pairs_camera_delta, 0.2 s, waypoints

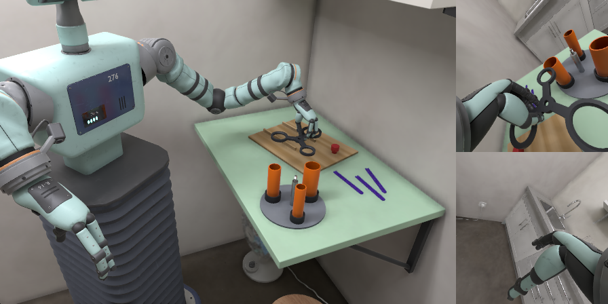R -196 134 470, 1 84 54, 84 29 -47, 81, tips 13 -10 103, 18 89 104, 3 90 105. L 251 -54 1138, 1 84 54, -71 -38 60, 10, tips 13 -25 104, 21 -48 106, 5 -48 105. Base. Camera 721, -1 -84 -54

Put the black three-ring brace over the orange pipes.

R: position x=+0 y=+0 z=+0 rotation rx=+0.0 ry=+0.0 rz=-0.1 | L: position x=-10 y=+12 z=-49 rotation rx=-0.6 ry=+3.4 rz=+2.1 grip=-10 thumb thumb_x=+3 thumb_y=-21 thumb_z=-8 index index_x=-3 index_y=+11 index_z=-4 middle middle_x=+0 middle_y=+9 middle_z=-4 | base forward=+0 left=+0 turn_left=+0.0
